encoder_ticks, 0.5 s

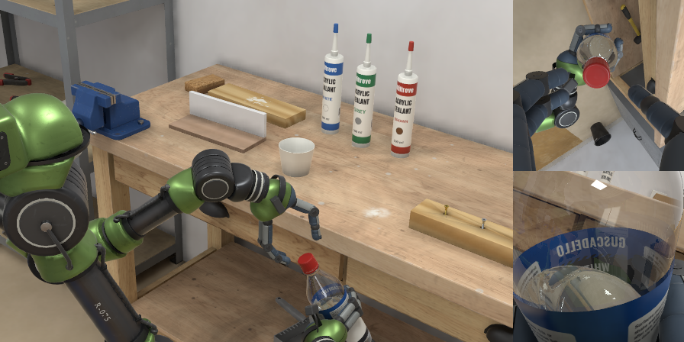R joints 37 16 68 83 -90 -34, 654 -382 790, 93 30 21, 19 -89 42, 19, tips 0 -21 142, 12 15 143, -12 15 143. L joints -51 40 86 -17 -61 -155, 562 -333 939, 31 -35 -88, 80 -40 44, 60, tips 0 39 146, 12 -38 147, -12 -38 147. Torso joints 459. Camera -486 -1090 1772, 68 56 -46, 64 -77 1
2473,2227,2822,2997,1025,1663,19,0,-21,142,12,15,143,-12,15,143,1462,2499,3031,1853,1355,284,60,0,39,146,12,-38,147,-12,-38,147,459

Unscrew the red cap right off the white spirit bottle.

2473,2226,2828,2994,1024,1668,3,0,-1,135,12,3,139,-12,3,139,1464,2497,2964,1842,1422,307,42,0,30,146,12,-28,147,-12,-28,147,459
